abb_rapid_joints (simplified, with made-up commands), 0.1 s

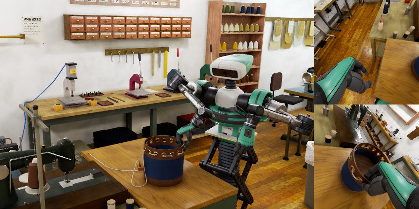R joints 120 1 -118 81 94 -94 133, 507 -6 1043, 0 0 -100, 49 -87 0, 3, tips 15 37 125, 21 55 126, 4 54 126, -13 58 121, -27 62 109. L joints 74 70 -53 106 81 -87 68, 492 283 1095, -16 -43 -89, -84 -41 35, 8, tips 15 -31 124, 15 -63 126, 7 -44 74, -10 -40 66, -22 -39 59. Torso joints 299. Base. Camera 1875 933 1708, -75 -61 -25, -64 77 2
T_ROB_R: MoveAbsJ [120.1,1.4,-118.1,81.3,93.7,-94.3,132.6], v10, fine, tool0;
T_ROB_R: g_MoveTo 2.8;
T_ROB_R: Set_thumb [15.4,36.8,124.6];
T_ROB_R: Set_index [21.4,54.9,125.7];
T_ROB_R: Set_middle [3.7,54.4,125.8];
T_ROB_R: Set_ring [-13.0,58.4,121.4];
T_ROB_R: Set_little [-27.1,62.1,108.9];
T_ROB_L: MoveAbsJ [73.8,69.7,-53.1,106.4,80.6,-86.9,67.9], v10, fine, tool0;
T_ROB_L: g_MoveTo 7.7;
T_ROB_L: Set_thumb [14.6,-30.6,124.3];
T_ROB_L: Set_index [15.1,-63.2,125.8];
T_ROB_L: Set_middle [6.7,-43.6,73.8];
T_ROB_L: Set_ring [-10.1,-39.9,66.1];
T_ROB_L: Set_little [-21.7,-39.3,59.3];
Set_torso [298.5];
Set_base [0.0,0.0,0.0];

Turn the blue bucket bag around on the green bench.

T_ROB_R: MoveAbsJ [120.3,1.4,-117.9,81.3,93.9,-94.5,132.6], v20, fine, tool0;
T_ROB_R: g_MoveTo 0.0;
T_ROB_R: Set_thumb [15.9,46.3,120.6];
T_ROB_R: Set_index [20.8,49.2,123.4];
T_ROB_R: Set_middle [4.1,49.8,123.8];
T_ROB_R: Set_ring [-12.8,58.0,121.0];
T_ROB_R: Set_little [-27.1,62.6,108.8];
T_ROB_L: MoveAbsJ [73.8,69.8,-53.0,106.5,80.7,-86.9,67.9], v10, fine, tool0;
T_ROB_L: Set_thumb [14.6,-30.7,124.3];
T_ROB_L: Set_index [14.7,-63.3,125.8];
T_ROB_L: Set_middle [6.6,-43.5,73.8];
T_ROB_L: Set_ring [-10.1,-39.7,65.6];
T_ROB_L: Set_little [-21.1,-39.5,58.4];
